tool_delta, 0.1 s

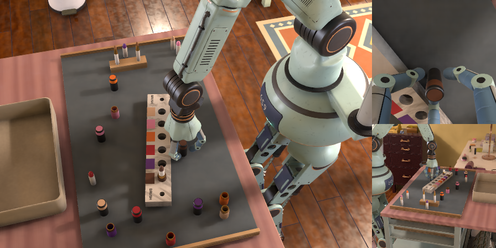R 7 1038 713, 1 100 0, 51 0 -86, 34, tips 0 -25 146, 22 13 146, -22 12 147. Base. Camera 1073, 1 79 61, 100 -2 0

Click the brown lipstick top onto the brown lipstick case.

R500500500500500499498t500502500i499499501m503498500
